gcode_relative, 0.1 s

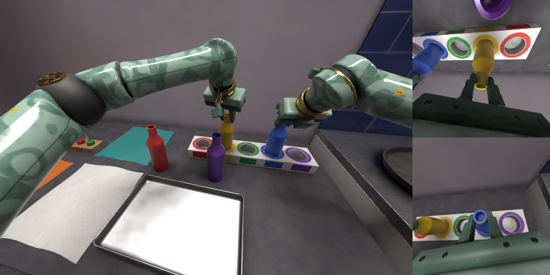R 665 -151 1022, 67 10 -74, 14 -99 0, 26. L 664 30 1023, 46 -14 -88, 30 95 1, 26. Base. Camera 224 17 1237, 81 16 -57, 20 -98 0

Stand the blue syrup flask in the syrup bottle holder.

T1 G91 G1 X0.5 Y0.1 Z0.0 A0.0 B0.1 C-0.2 S49.8
T2 G91 G1 X0.4 Y0.1 Z-0.4 A0.0 B0.2 C0.0 S49.8
